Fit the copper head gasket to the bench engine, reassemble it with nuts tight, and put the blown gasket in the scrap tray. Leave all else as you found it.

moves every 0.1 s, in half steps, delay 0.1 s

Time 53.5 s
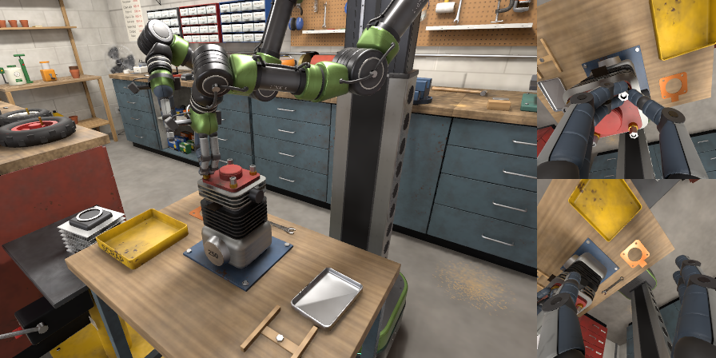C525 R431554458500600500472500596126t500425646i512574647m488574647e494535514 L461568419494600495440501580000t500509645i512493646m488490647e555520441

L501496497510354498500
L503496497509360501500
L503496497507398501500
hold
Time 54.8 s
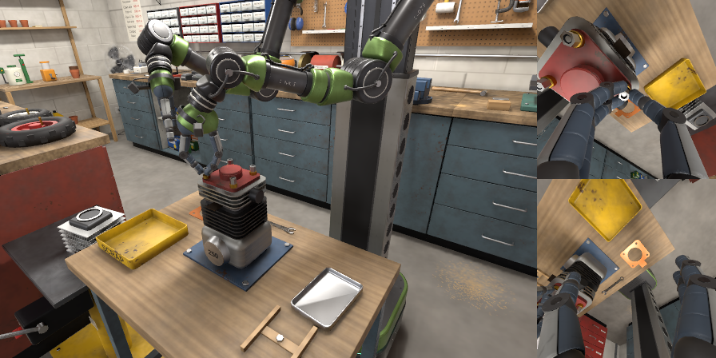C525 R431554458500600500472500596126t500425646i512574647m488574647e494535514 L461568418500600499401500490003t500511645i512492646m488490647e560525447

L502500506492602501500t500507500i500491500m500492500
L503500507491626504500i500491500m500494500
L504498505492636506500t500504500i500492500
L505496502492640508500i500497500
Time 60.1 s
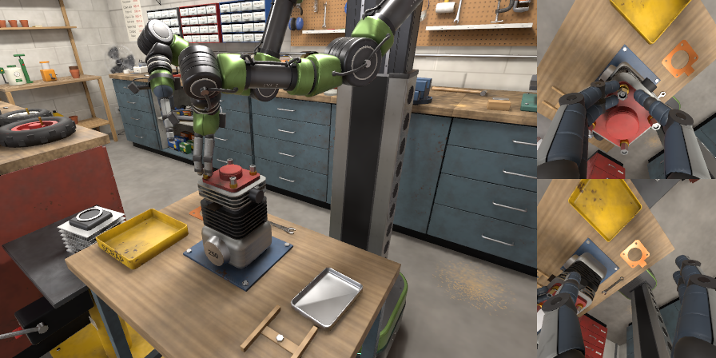C525 R431554458500600500472500596126t500425646i512574647m488574647e494535514 L462567420487599500501500600019t500519646i512482646m488482646e548513437

L506500498499542503500t500495500i500504500m500504500
L505500496500576506500
L506498498502576506500t500495500i500504500m500504500
Lt500495500i500505500m500505500
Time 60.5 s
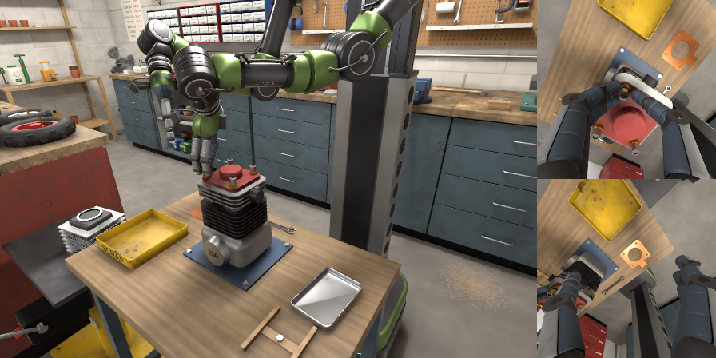C525 R431554458500600500472500596126t500425646i512574647m488574647e494535514 L462568419486599503525501597012t500515646i512485646m488485646e546510436

L504498500500516500500t500495500
L504498500500492500500t500495500i500505500m500505500
L503498503498450496500t500499500i500501500m500501500
L500498504498406494500t500494497i500504498m500505498
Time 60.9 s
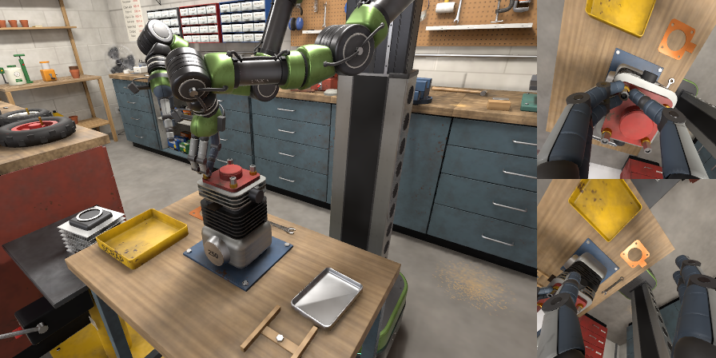C525 R431554458500600500472500596126t500425646i512574647m488574647e494535514 L462568419486599505534500594006t500511646i512489647m488488647e543506434

L500498504498374490500t500488494i500507496m500509496
L498496505502358490500t500486493i500509496m500511495
L496494502505354491500m500509496
L497494499506352493500i500508497
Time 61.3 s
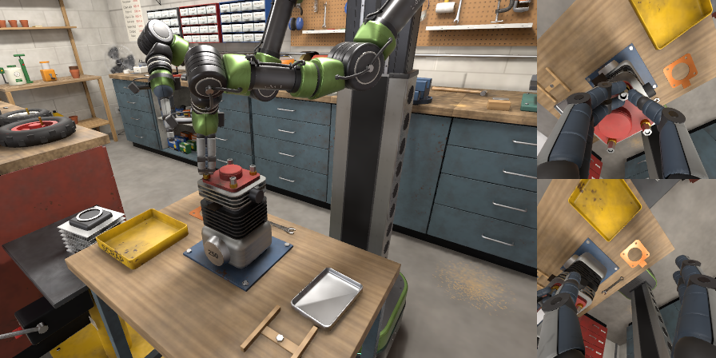C525 R431554458500600500472500596126t500425646i512574647m488574647e494535514 L461568419491600496468501595001t500509644i512491645m488491645e551516438

L497494497508352494500
L498494496509352496500
L502494495510352498500
L502494495509360501500
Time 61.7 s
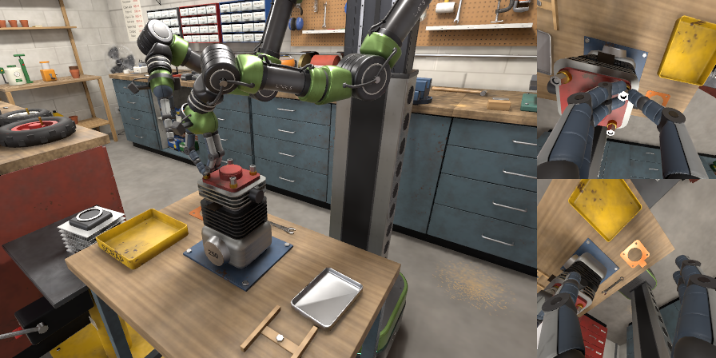C525 R431554458500600500472500596126t500425646i512574647m488574647e494535514 L460568419500600497408501540000t500509644i512491645m488492645e557522443

L503494497505398502500
hold
hold
hold
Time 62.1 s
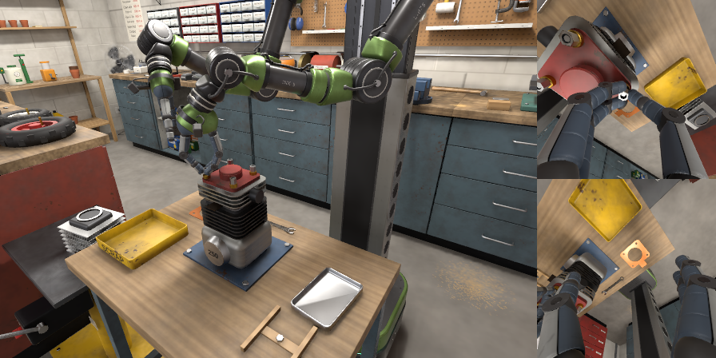C525 R431554458500600500472500596126t500425646i512574647m488574647e494535514 L460568418500600500401500487000t500509644i512491645m488492645e560525447

hold
hold
L504496500500502500500t500494498i500504499m500503499
L504496500500506500500t500501500i500501500m500501500
L505498502498518501500t500502500i500499500m500499500
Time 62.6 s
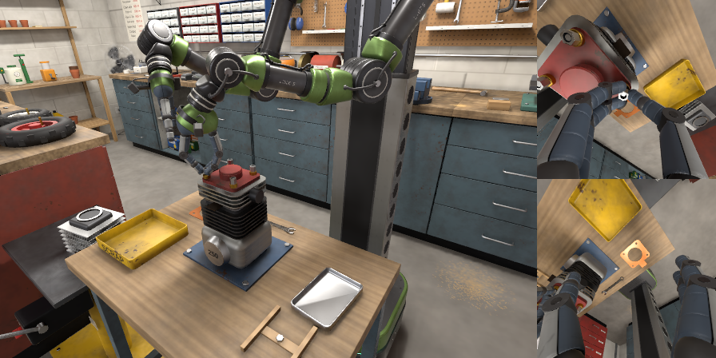C525 R431554458500600500472500596126t500425646i512574647m488574647e494535514 L460568418500600500401500487001t500509645i512491646m488491646e560525447

L505498502498534501500t500502500i500497500m500497500
L504498505496568500500t500503500i500496500m500496500
L504500505494602500500t500506500i500494500m500493500
L502500506490626502500t500507500i500494500m500493500
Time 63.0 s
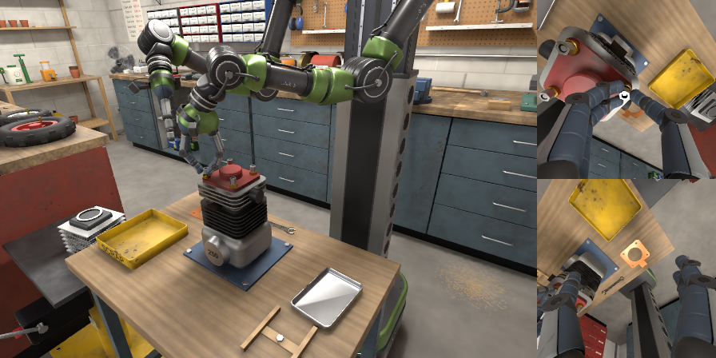C525 R431554458500600500472500596126t500425646i512574647m488574647e494535514 L461568419500600498401500510008t500513645i512488646m488488646e560525446

L504498505492636506500t500505500m500496500
L505496502492640508500m500498501
L508496503495640509500i500499501
L507496501496640510500
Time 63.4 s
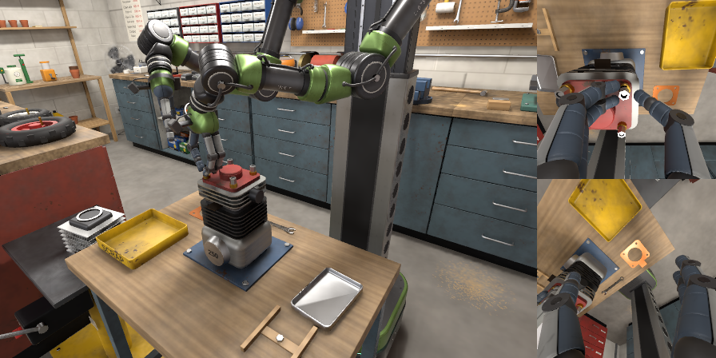C525 R431554458500600500472500596126t500425646i512574647m488574647e494535514 L461568419495600494435501576019t500519645i512483646m488483646e556521442

L507496501498632512500
L505498502501596508500
L505498502502554504500
hold
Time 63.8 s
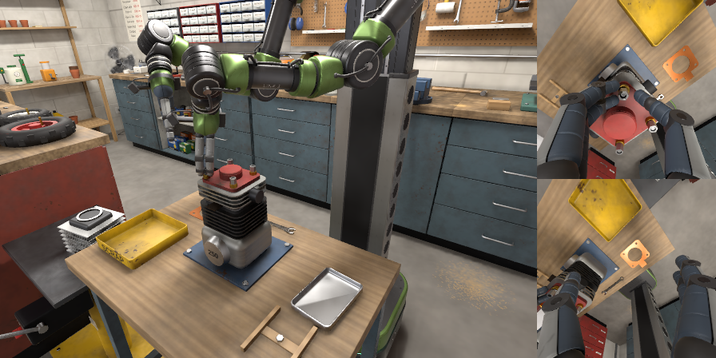C525 R431554458500600500472500596126t500425646i512574647m488574647e494535514 L462568419487599499496500600019t500519645i512482647m488483647e550514437

hold
hold
hold
L503498497500542504500t500496500i500506500m500505500
L505498496500576506500
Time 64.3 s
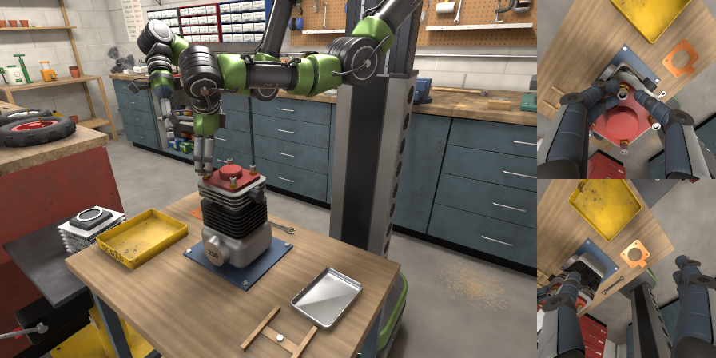C525 R431554458500600500472500596126t500425646i512574647m488574647e494535514 L462568420487599500501500600019t500519645i512482647m488483647e548513437

L505496496502576506500t500496501i500506500m500505500
Lt500496501i500506500m500505500
Lt500495500i500506500m500505500
L505496502500492500500t500494500i500506500m500501500
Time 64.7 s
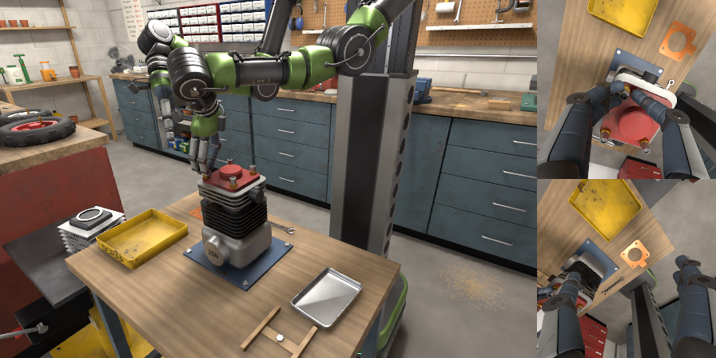C525 R431554458500600500472500596126t500425646i512574647m488574647e494535514 L462568419485599505535500594009t500514646i512489647m488488647e543506434

L503496503498450496500t500494499i500505499m500499499
L500498506498406494500t500497498i500504498m500504498
L500498504501372491500t500493496i500507496m500509497
L498498505502358490500t500490495i500509496m500510497
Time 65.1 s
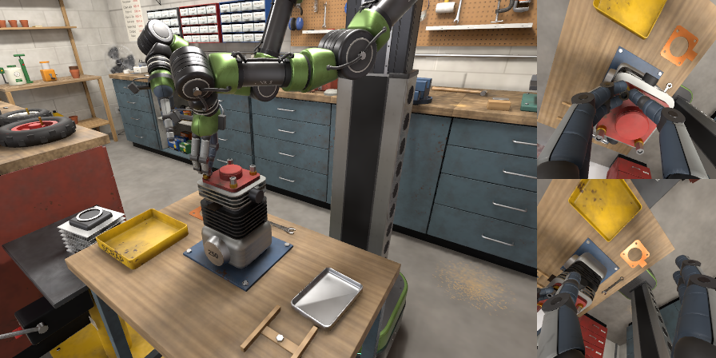C525 R431554458500600500472500596126t500425646i512574647m488574647e494535514 L462568419486599502516501599003t500511646i512492647m488489646e546510436

L497496503505354491500
L496496502505354491500t500489495i500509496
L497496499508352494500t500488494m500509496
L499496498509352496500t500487494i500510495m500510496
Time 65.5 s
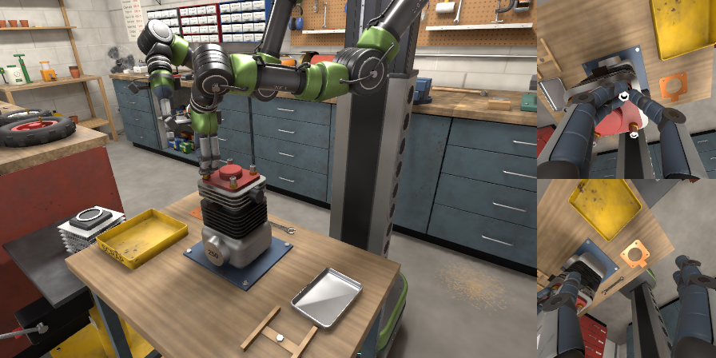C525 R431554458500600500472500596126t500425646i512574647m488574647e494535514 L461568419495600495440501580001t500510645i512494647m488491646e555520441

L501494497510352498500
L503494497509360501500
L501494497505398502500
hold
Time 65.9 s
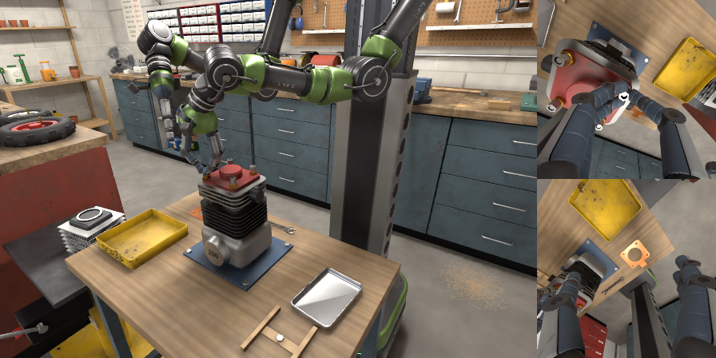C525 R431554458500600500472500596126t500425646i512574647m488574647e494535514 L461568418501600499401501511000t500510645i512494646m488492646e559524446

L503494501
hold
hold
L503496501500500500500
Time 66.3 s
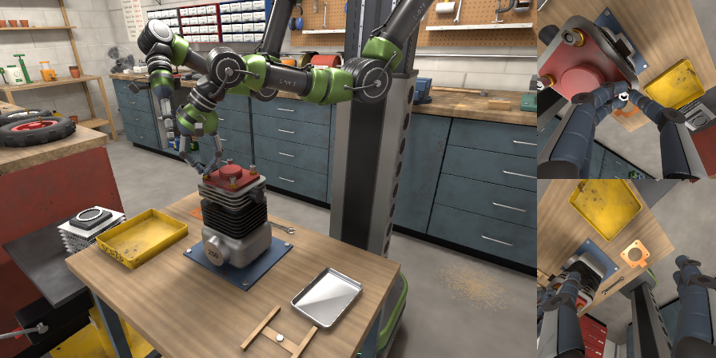C525 R431554458500600500472500596126t500425646i512574647m488574647e494535514 L461568418500600500401500486000t500510645i512494646m488491646e560525447

Lt500494497i500505498m500505498
L503496501500504500500t500501500i500501500m500501500
L503496503500512500500t500502500i500499500m500499500
L503498503498524501500t500502500i500498500m500497500
L503500503496550500500t500503499i500497499m500496499
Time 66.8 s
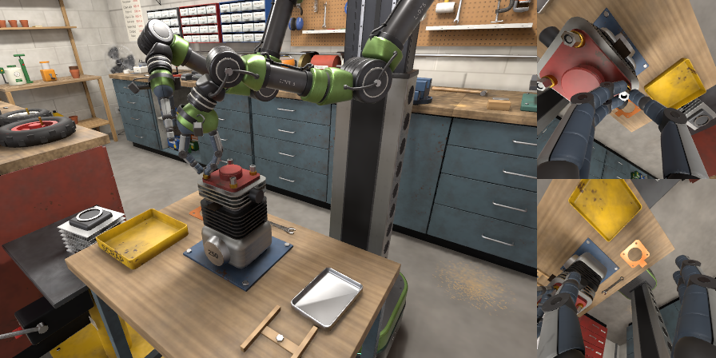C525 R431554458500600500472500596126t500425646i512574647m488574647e494535514 L461567418500600499401500490004t500512645i512492647m488490647e560525447

L504500505494586500500t500507500i500491499m500493499
L505500507492616501500t500505501i500490500
L505498507491632504500t500504501i500491500m500496500
L504498505492638508500i500497500
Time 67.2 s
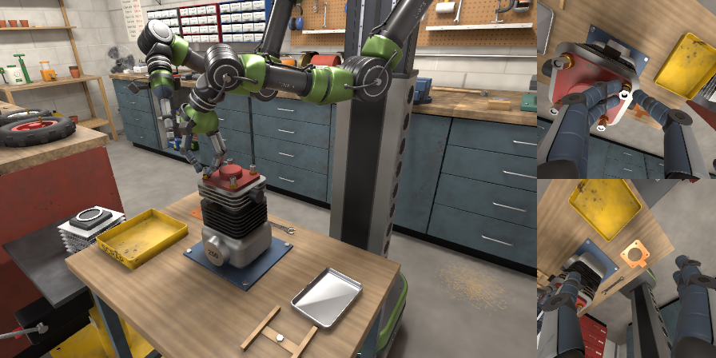C525 R431554458500600500472500596126t500425646i512574647m488574647e494535514 L461568419499600496407501536017t500517645i512483646m488484646e559524445

L505496502495640509500
L507496501496640510500i500501500
L509496501498640510500
L507498501499616509500
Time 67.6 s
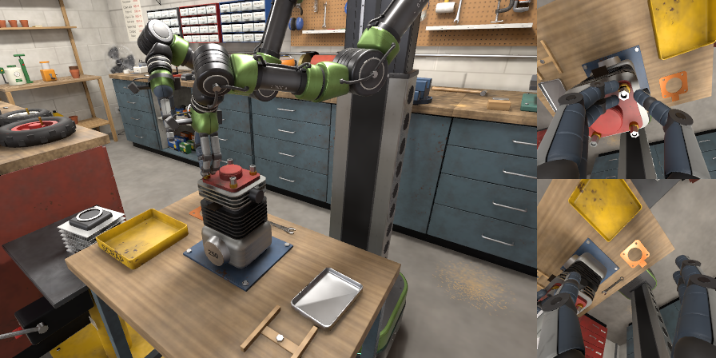C525 R431554458500600500472500596126t500425646i512574647m488574647e494535514 L461568419491600495459501591019t500518646i512482646m488483646e554519440

L505496502500574506500
L504498500501534502500
hold
L504498500
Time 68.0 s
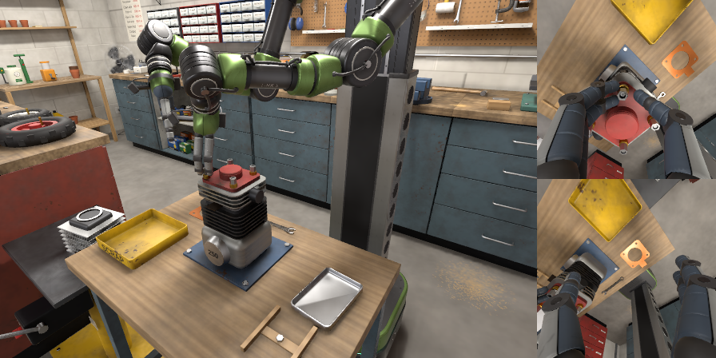C525 R431554458500600500472500596126t500425646i512574647m488574647e494535514 L462567420487599500500500600019t500518646i512482646m488483646e549513437

L504498500500500500500
L504498500500508500500t500496500i500503501m500503501
L504498498500542504500t500495500i500504501m500504501
L505498496500576506500t500495500i500505500m500504500
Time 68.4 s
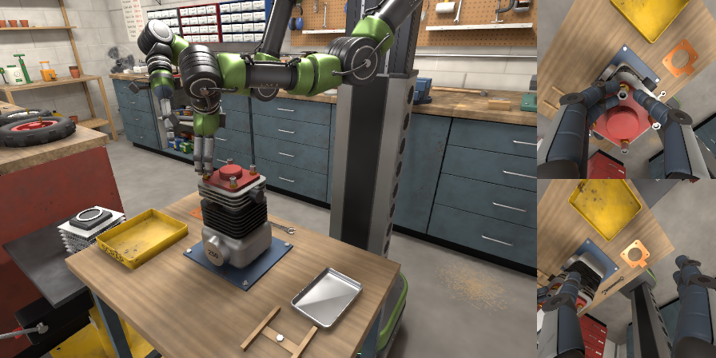C525 R431554458500600500472500596126t500425646i512574647m488574647e494535514 L462568420487599500503500600016t500517646i512483647m488484647e548513437

L505496496502572506500t500495500i500506500m500506500
Lt500495500i500506500m500506500
Lt500495500i500506500m500505500
L503498503500492500500t500500499i500506500m500501500
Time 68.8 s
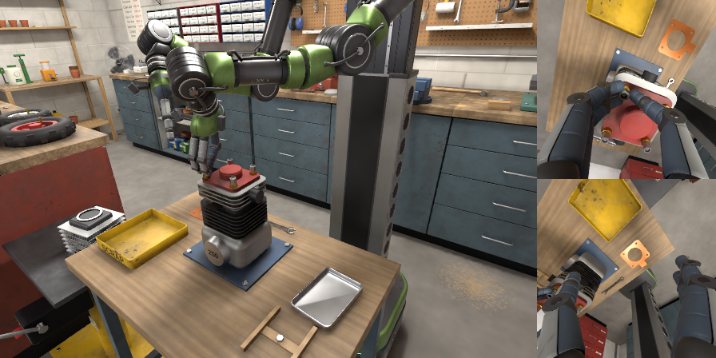C525 R431554458500600500472500596126t500425646i512574647m488574647e494535514 L462567419486599506536500593005t500511646i512489647m488489647e543506434

L502498504498450496500t500498499i500502499m500503499
L500498504498406494500t500493497i500505497m500507497
L500498504499372492500t500488495i500507496m500511495
L498496505502358490500t500487494i500508496m500511495
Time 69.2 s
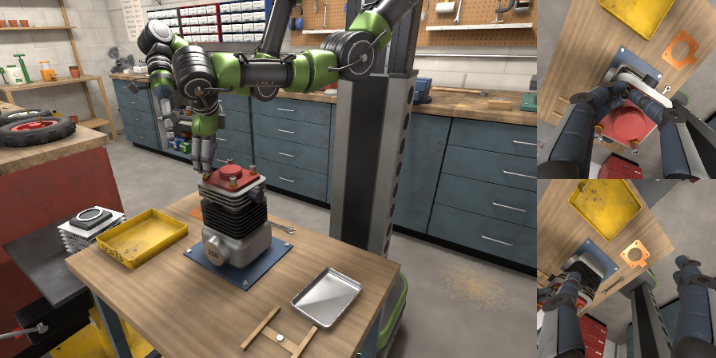C525 R431554458500600500472500596126t500425646i512574647m488574647e494535514 L462568419487599500507501600002t500511645i512492646m488490647e546510435

L497496503505354491500t500487494m500511495
L498496501508352492500t500487494i500508497m500512495
L497496499508352494500t500487494
L499496498509352496500
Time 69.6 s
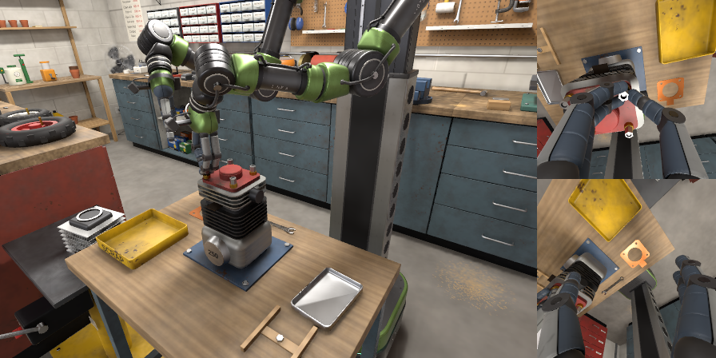C525 R431554458500600500472500596126t500425646i512574647m488574647e494535514 L461568419496600495432501574000t500509645i512493646m488491647e555520441

L501496497510354498500
L503494497509360501500
L503494497507400501500
L504496498503444501500
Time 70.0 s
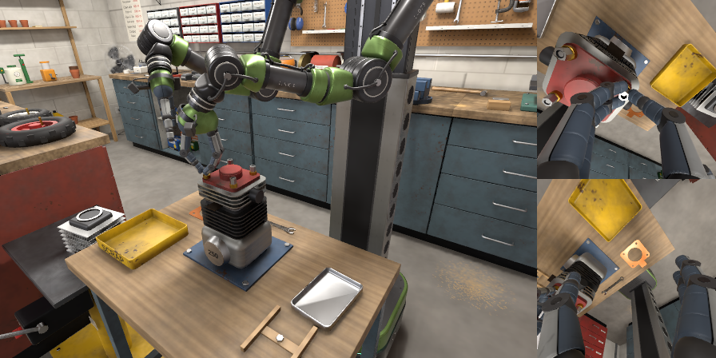C525 R431554458500600500472500596126t500425646i512574647m488574647e494535514 L460567418500600499400500502000t500509645i512493646m488491647e559524446

L503496501501478502500
hold
hold
hold
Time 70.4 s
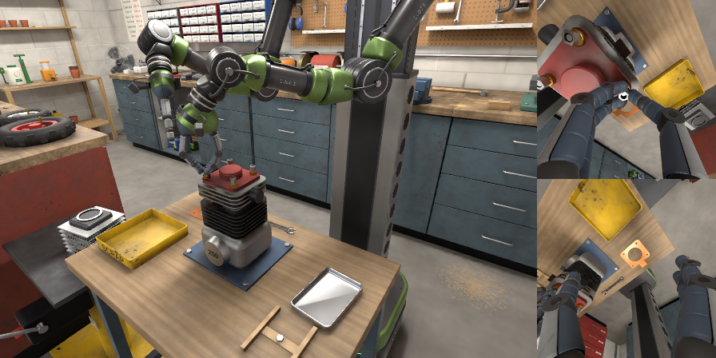C525 R431554458500600500472500596126t500425646i512574647m488574647e494535514 L460567418499600500401499486000t500509645i512493646m488491647e560525447

hold
L503496501500504500500t500493497i500504498m500506497
L505498502499508498500t500501500i500501500m500501500
L503498503497520499500t500502500i500499500m500499500
L503498503497534499500t500503500i500497500m500497500
L504498505496568500500t500503500i500496500m500496500
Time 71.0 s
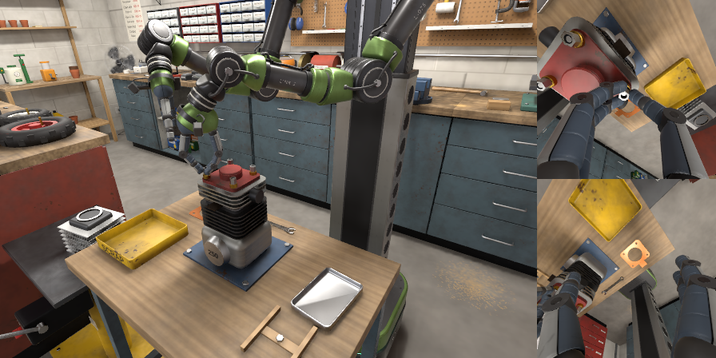C525 R431554458500600500472500596126t500425646i512574647m488574647e494535514 L461567418500600499401500490003t500511645i512492646m488490647e560525447

L504500505494600500500t500506500i500491500m500492500
L505498507491626504500i500491500
L504498505492636506500t500504500m500496500
L505498502493640509500i500498500
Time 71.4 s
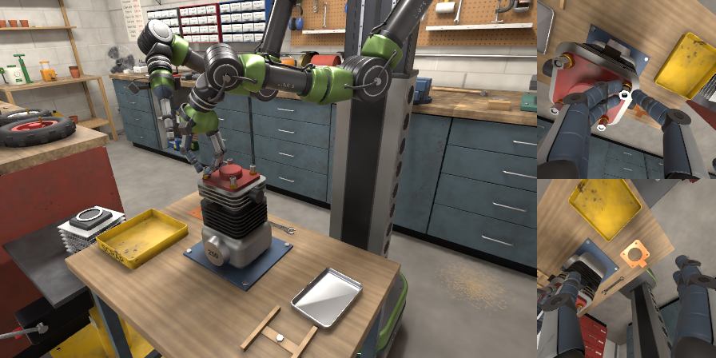C525 R431554458500600500472500596126t500425646i512574647m488574647e494535514 L461568419500600496407501536015t500516645i512484646m488484647e558523445

L508498503495640509500
L507498501496640510500
L507496501498632510500
L505496502501596508500
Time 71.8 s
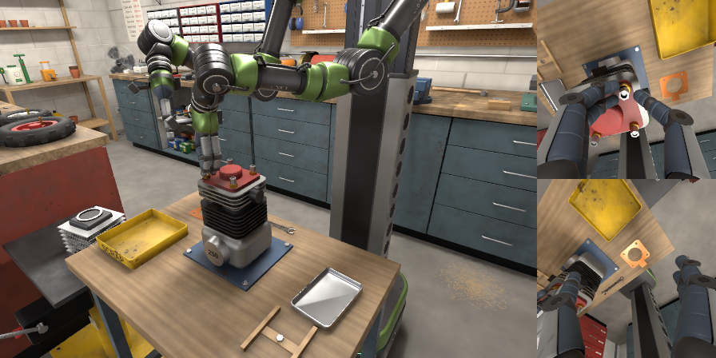C525 R431554458500600500472500596126t500425646i512574647m488574647e494535514 L461568419491600495459501591019t500518645i512482646m488482647e553518440

L505496502502554504500
hold
hold
hold
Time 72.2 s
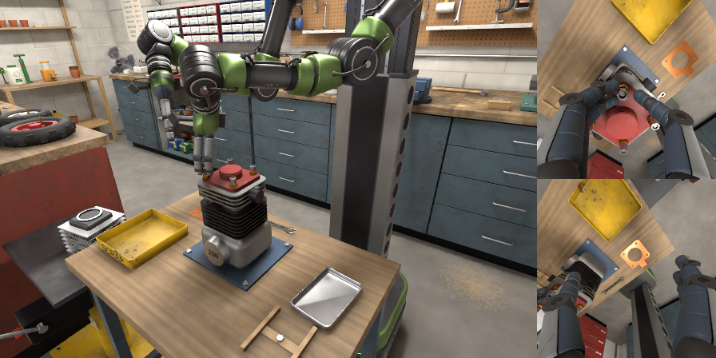C525 R431554458500600500472500596126t500425646i512574647m488574647e494535514 L462567420487599500501500600019t500518645i512482646m488482647e548513437

hold
L505498496500542504500t500496500i500504500m500506499
L504498494500576506500
L505496496502576506500t500496500i500504500m500506500
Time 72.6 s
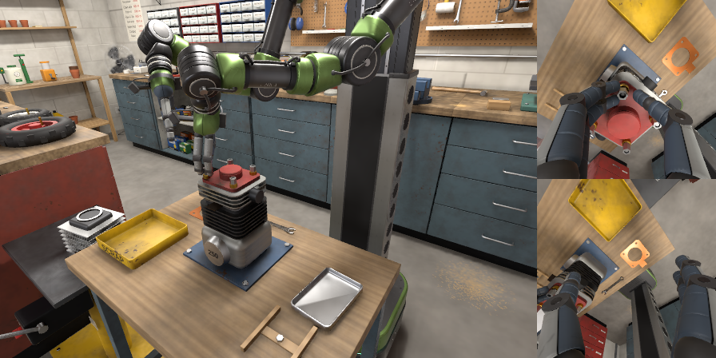C525 R431554458500600500472500596126t500425646i512574647m488574647e494535514 L462568419486599501511501599015t500517645i512484646m488485647e548512436

Lt500496500i500504500m500505500
Lt500496500i500504500m500504500
L505498502500492500500t500496500i500505500m500501500
L502498504498450496500t500496500i500505500
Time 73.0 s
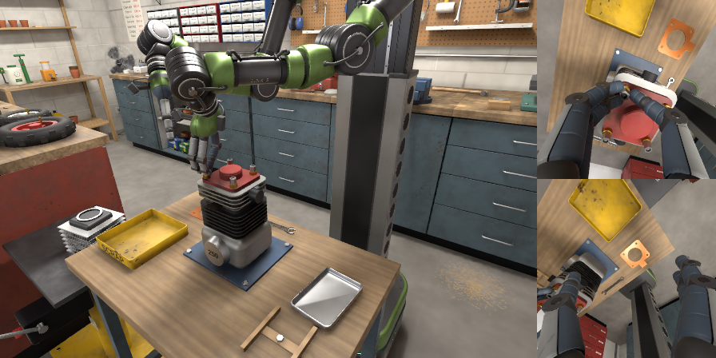C525 R431554458500600500472500596126t500425646i512574647m488574647e494535514 L462567419486599506537500593006t500512645i512488646m488489647e543506434

L500498504498406494500t500501500i500505500
L500498504501372491500i500506500
L497498503502358490500t500496499i500502499m500503499
L499498503505354491500t500489496i500503498m500507497
